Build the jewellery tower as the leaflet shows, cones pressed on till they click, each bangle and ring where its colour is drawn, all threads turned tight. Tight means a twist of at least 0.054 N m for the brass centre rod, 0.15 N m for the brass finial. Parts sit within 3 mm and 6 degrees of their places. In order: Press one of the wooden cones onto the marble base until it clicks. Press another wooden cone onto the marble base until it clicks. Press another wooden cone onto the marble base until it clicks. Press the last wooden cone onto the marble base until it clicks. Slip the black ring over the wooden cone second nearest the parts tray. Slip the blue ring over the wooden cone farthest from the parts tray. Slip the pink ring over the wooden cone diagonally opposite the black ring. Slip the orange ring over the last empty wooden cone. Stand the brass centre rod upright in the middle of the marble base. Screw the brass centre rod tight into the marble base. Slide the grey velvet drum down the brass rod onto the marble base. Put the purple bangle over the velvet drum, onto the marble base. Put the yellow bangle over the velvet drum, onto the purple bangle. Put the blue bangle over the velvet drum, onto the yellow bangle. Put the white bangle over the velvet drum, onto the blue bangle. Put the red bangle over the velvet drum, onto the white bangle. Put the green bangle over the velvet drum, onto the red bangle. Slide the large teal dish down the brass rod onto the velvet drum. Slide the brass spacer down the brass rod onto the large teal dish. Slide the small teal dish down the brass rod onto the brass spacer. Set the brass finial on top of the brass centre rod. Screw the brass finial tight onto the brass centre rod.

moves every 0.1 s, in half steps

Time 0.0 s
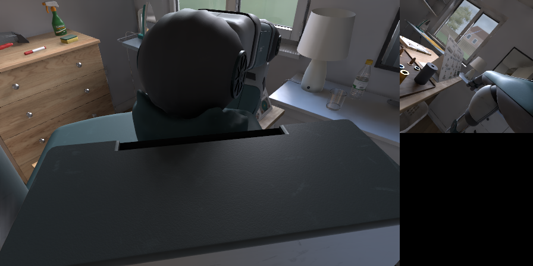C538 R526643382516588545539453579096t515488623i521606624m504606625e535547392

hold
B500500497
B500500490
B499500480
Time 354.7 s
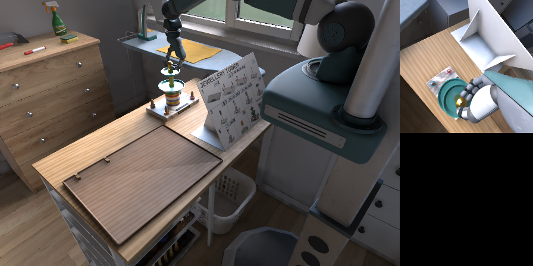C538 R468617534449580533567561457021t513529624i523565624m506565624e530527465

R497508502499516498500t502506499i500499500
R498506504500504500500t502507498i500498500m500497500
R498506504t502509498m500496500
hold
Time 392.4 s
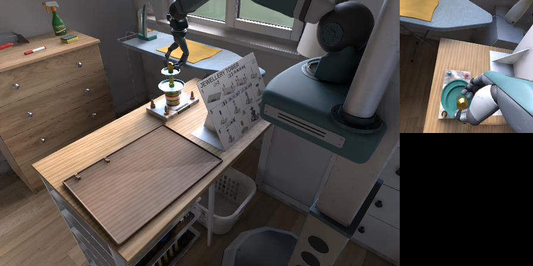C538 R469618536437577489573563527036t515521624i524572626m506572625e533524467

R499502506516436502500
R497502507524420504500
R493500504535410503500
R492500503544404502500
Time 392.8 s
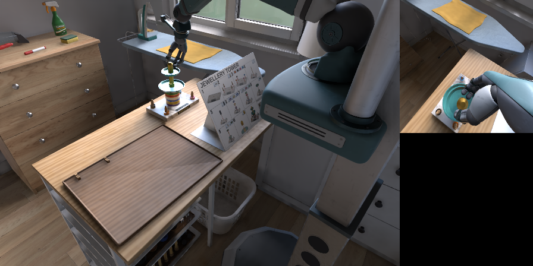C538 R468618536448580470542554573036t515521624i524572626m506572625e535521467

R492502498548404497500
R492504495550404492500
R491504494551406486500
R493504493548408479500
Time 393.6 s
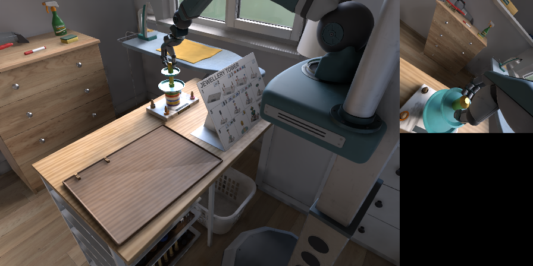C538 R467620535510599497429510570036t515521624i524572625m506572625e533516464

R492500491533410459500
R495500492531418466500
R497500492527430471500
R498500494521446477500
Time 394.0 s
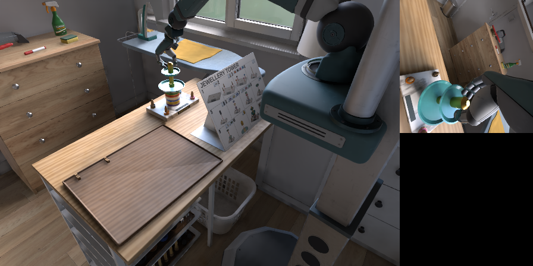C538 R467620535527592528405519526036t515521624i524572625m506572625e531516462

R500500496515462483500
R501500497508480490500
R502500499502492496500
R500500500
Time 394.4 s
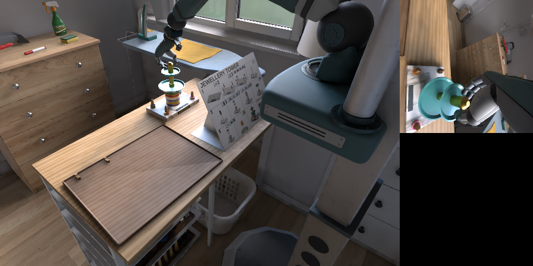C538 R467620535528589537404524514036t515521624i524572625m506572625e531515461

hold
Rt500505500i500495500m500496500
hold
Rt500505500i500495500m500496500
Rt500504500i500494500m500496500
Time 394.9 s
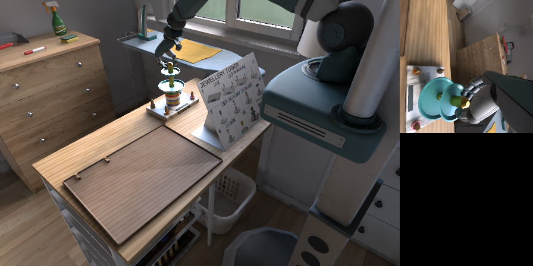C538 R467620535528589537404524514027t515526624i524568626m506569625e531515461

Rt500504500i500495500m500496500
Rt500499500i500494500m500496500
Ri500500499m500496500
Ri500500499m500496500
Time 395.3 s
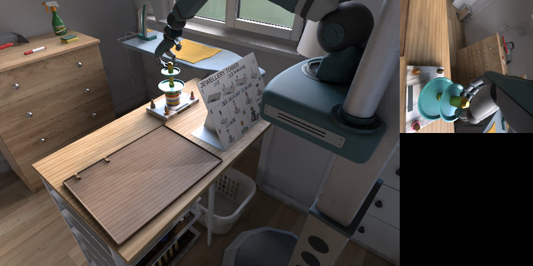C538 R467620535528589537404524514024t515525625i524565626m506564625e531515461

Rm500495500
Rt501510498i499493499m500497499
Rt501519495i499489498m500493497
Rt502525492i498487496m499490494
R502498499498502501500t501518495i498490497m500492496
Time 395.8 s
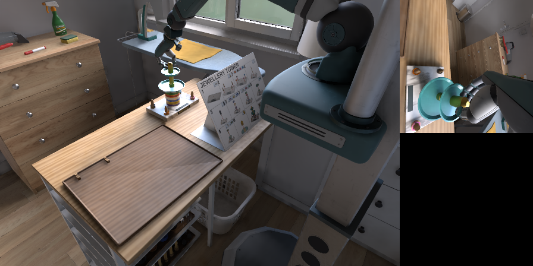C538 R467620535528589537404524515020t515528624i524563625m506562625e531515461

R501498502494514506500m500493497
R502498503489530512500
R503498505483544518500
R504498507481552522500t503516495i499491497
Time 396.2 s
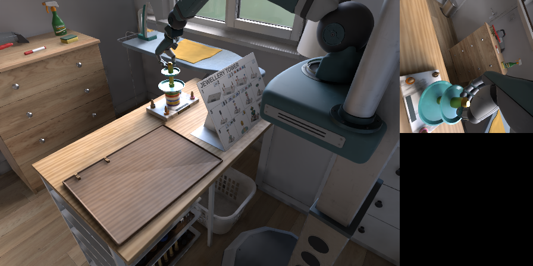C538 R467620534525594522408517535019t512529624i524562625m507563625e531516462

R504500507480556525500t504518495i499491497m499491496
R505500508478558526500t506520494i498490497m499489496
R507500507478558526500t508523492i498489496m499488495
R507500507478558526500t510524492m499487495
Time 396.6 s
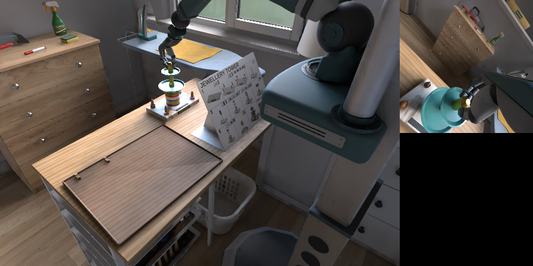C538 R467620535512599499427510567017t510530623i524561625m506563625e533516463

R506500506478558526500t511523492i498489496
R506500506478556526500
R507500503481550522500
R507502503485540517500t512522492i497488495
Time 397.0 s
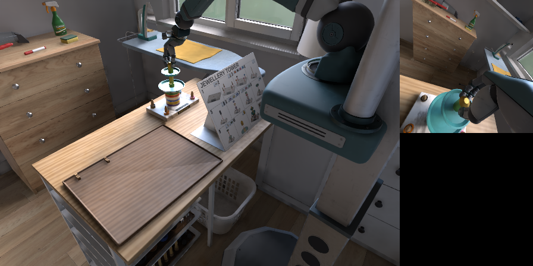C538 R467620535492598484455511588017t509530623i525561625m506564625e534515464

R504502502492522510500
Rt513523492m500487494
R500500500498502501500
Rt514523492i497487495
R500500500
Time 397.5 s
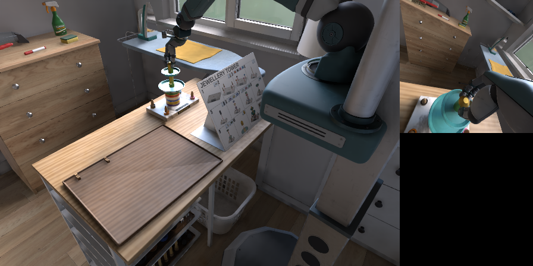C538 R467620535488598482460512591017t510530623i525561625m506564625e535515464

Rt511517495i497490497m500490496
Rt504506499i499497499m500497499
Rt500499500i500501500m500501500
Rt500497500i500503500m500503500
Rt500495500i500505500m500505500
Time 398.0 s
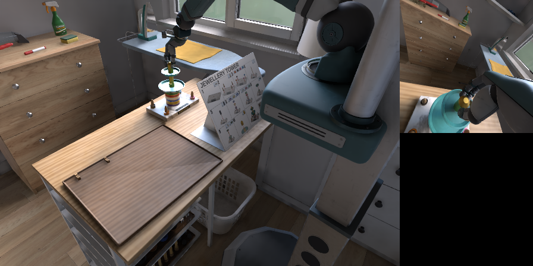C538 R467620535488598482460512591021t510528623i525563625m506565625e535515464

Rt503490500i500512499m500511500
Rt504492501i499510500m500508500
Rt504495501
hold
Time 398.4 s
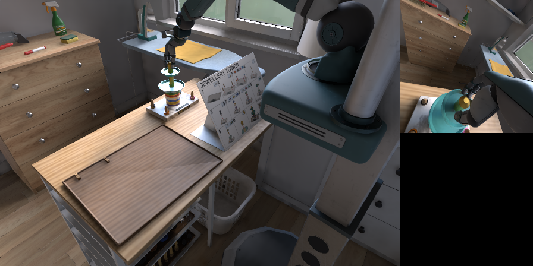C538 R467620535488598482460512591040t513519624i524574625m506574625e535515464

hold
R500498500
R500482500
R502464499
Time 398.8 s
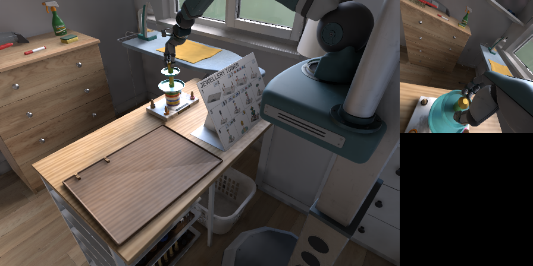C538 R467618535488598482460512591041t514519624i524575625m506574625e535514464

R506440494502498499500
R514422484503494498500
R527418468508486495500
R538426452513478494500t501500500
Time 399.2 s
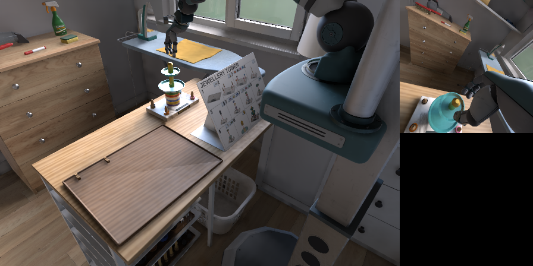C538 R471603531491599486454509588041t514519624i524575625m506574625e538501460

R546440442516474492500
R548454438518472491500
R544472443515476490500
R538486452512480492500
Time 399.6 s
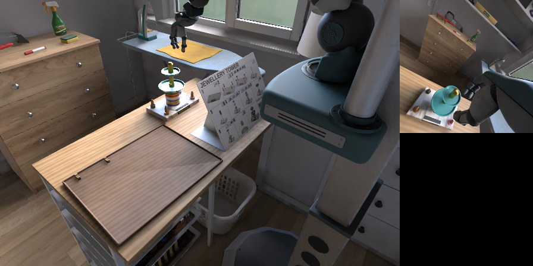C538 R481594520498600497439501579041t515519624i524575625m506574625e546485450

R524500468508486495500
R512506482504492495500
hold
hold
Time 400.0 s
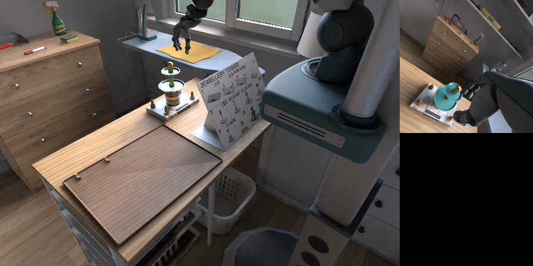C538 R484595516500600500435500576041t515519624i524575625m506574625e547482448

R500500500500500500500
hold
hold
hold
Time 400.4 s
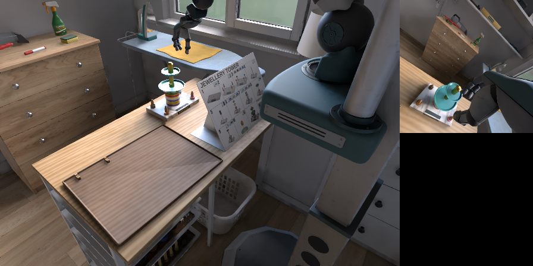C538 R484595516500600500435500576041t515519624i524575625m506574625e547482448

hold
hold
hold
hold
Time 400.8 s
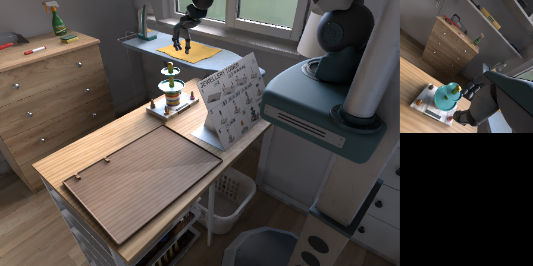C538 R484595516500600500435500576041t515519624i524575625m506574625e547482448

hold
hold
hold
hold
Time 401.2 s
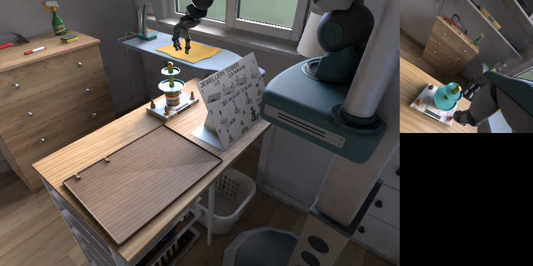C538 R484595516500600500435500576041t515519624i524575625m506574625e547482448

done
